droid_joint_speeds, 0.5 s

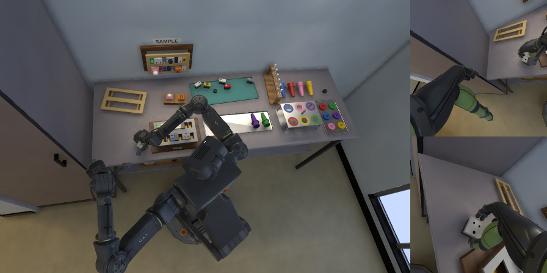R joints 102 2 -101 99 63 -75 91, 445 120 40, 1 -1 -100, 97 24 0, 56, tips 15 11 124, 24 82 126, 7 82 125, -10 40 66, -22 38 59. L joints 34 116 11 118 117 -84 30, 303 358 305, 0 0 -100, -100 0 0, 96, tips 15 12 123, 21 -106 124, 4 -106 125, -13 -107 122, -28 -104 102. Torso joints 333. Base. Camera -131 301 1377, 26 -35 -90, -63 -77 11

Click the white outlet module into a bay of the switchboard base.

[0.00, 0.00, 0.00, 0.02, -0.01, -0.01, 0.01, 0.71, 0.000, 0.024, -0.001, 0.001, -0.021, -0.001, -0.002, -0.021, -0.001, 0.000, 0.000, 0.000, 0.000, 0.000, 0.000, 0.00, 0.00, 0.00, 0.00, 0.00, 0.00, 0.00, 0.00, 0.000, 0.000, 0.000, 0.000, 0.000, 0.000, 0.000, 0.000, 0.000, 0.000, 0.000, 0.000, 0.000, 0.000, 0.000, 0.000, 0.000, 0.000, 0.000]
